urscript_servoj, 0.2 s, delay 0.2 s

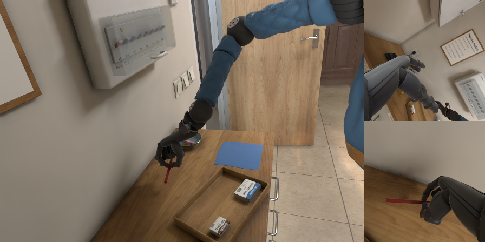R joints 56 73 -96 93 20 -41 126, 468 -507 944, 25 21 -95, 59 -81 -2, 0, tips 17 35 107, 24 53 109, 6 43 66, -13 41 58. L joints 1 26 -24 113 89 -24 38, 425 47 1152, 1 -99 11, -99 1 13, 96, tips 17 13 122, 29 -106 124, 6 -107 125, -18 -107 121. Torso joints 545. Camera 642 151 1436, -31 -84 -44, -90 41 -15
servoj([0.9708, 1.2659, -1.6720, 1.6313, 0.3453, -0.7227, 2.2062]) # right
rq_move(255) # right
set_thumb([0.017, 0.035, 0.107]) # right
set_index([0.024, 0.053, 0.109]) # right
set_middle([0.006, 0.043, 0.066]) # right
set_ring([-0.013, 0.041, 0.058]) # right
servoj([0.0256, 0.4608, -0.4177, 1.9798, 1.5577, -0.4188, 0.6616]) # left
rq_move(0) # left
set_thumb([0.017, 0.013, 0.122]) # left
set_index([0.029, -0.106, 0.124]) # left
set_middle([0.006, -0.107, 0.125]) # left
set_ring([-0.018, -0.107, 0.121]) # left
set_torso([0.545])

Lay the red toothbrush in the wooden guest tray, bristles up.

servoj([0.8832, 1.1928, -1.6670, 1.9012, 0.1265, -1.2063, 2.6365]) # right
set_thumb([0.019, 0.046, 0.102]) # right
set_index([0.023, 0.043, 0.102]) # right
set_middle([0.006, 0.044, 0.064]) # right
set_ring([-0.013, 0.043, 0.057]) # right
servoj([0.0280, 0.4621, -0.4189, 1.9813, 1.5513, -0.4180, 0.6702]) # left
set_torso([0.544])
